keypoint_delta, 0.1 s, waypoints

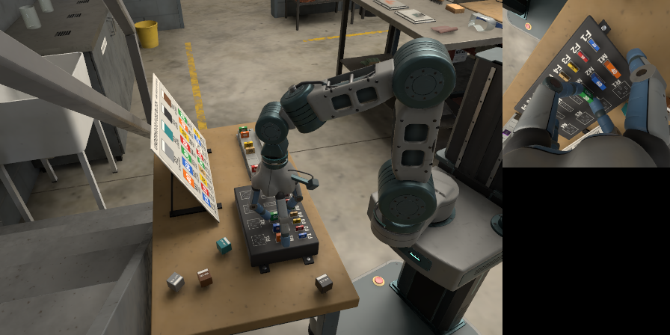R 29 667 660, 0 100 -1, -98 0 -19, 22, tips 0 -20 156, 97 0 156, 0 21 157, -97 0 156. Base. Camera 745, -3 62 79, 100 5 0

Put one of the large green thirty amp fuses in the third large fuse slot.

R500515499485500499515500505t500521488i500500500m500466478r499500500 B500500500
